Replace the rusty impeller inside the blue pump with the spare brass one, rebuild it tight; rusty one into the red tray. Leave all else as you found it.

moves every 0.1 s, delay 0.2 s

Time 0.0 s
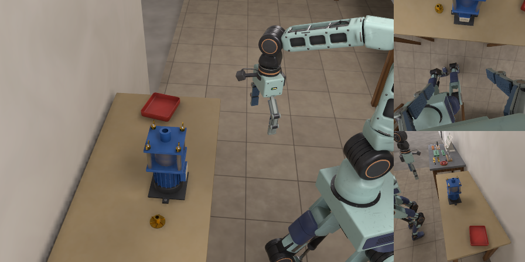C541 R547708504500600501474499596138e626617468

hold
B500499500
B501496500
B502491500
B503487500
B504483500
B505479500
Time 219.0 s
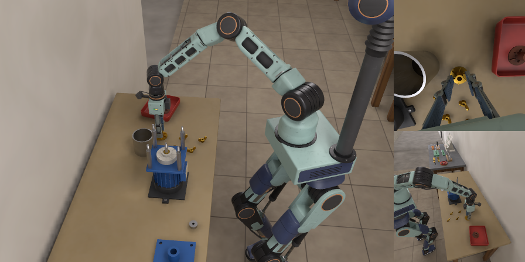C541 R455790583500600500509500600032e527670585

hold
hold
hold
hold
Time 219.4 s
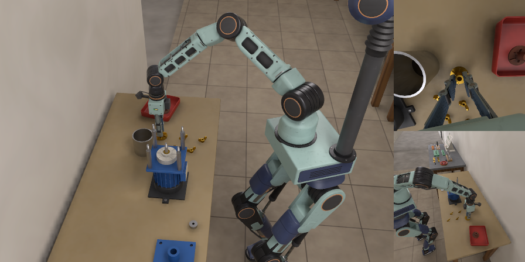C541 R455790583500600500509500600021e527670585

R500494500
R500486500
R500473499
R501462497e512480497
R501451493e515474494
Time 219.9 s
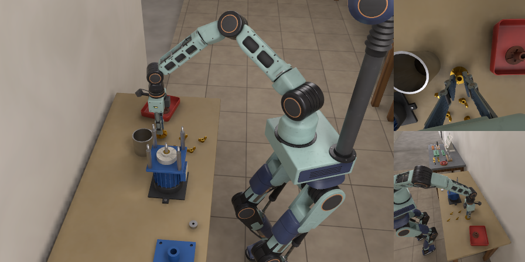C541 R455786583500600500509500600021e528668584

R502445489e516470490
R503443484e516469486
R504443479e515470484
R505446474e515472482
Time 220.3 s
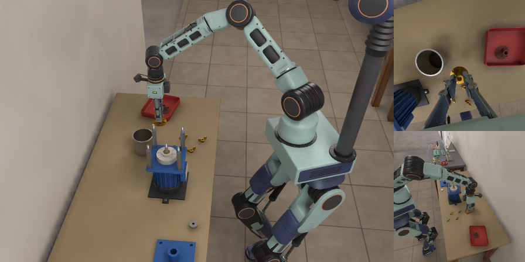C541 R456761579500600500509500600021e536653580

R505448470e514474480
R505451466e513476479
R506455462e512478478
R507460458e511480477
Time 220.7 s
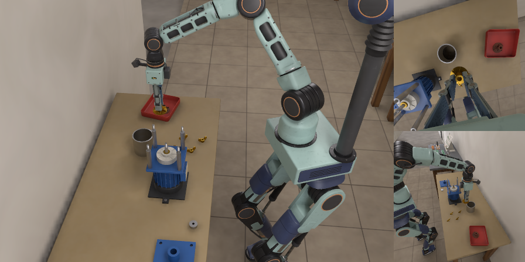C541 R458740568500600500509500600021e541644573

R508463455e510481477
R509467451e509483477
R509471448e507486476
R509478446500500500500e505489477
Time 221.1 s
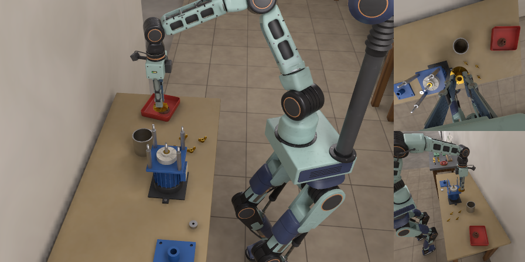C541 R462721546500600500509500600021e547632560

R510485445e502491479
R509496449e499495483
R508508455
R505521469
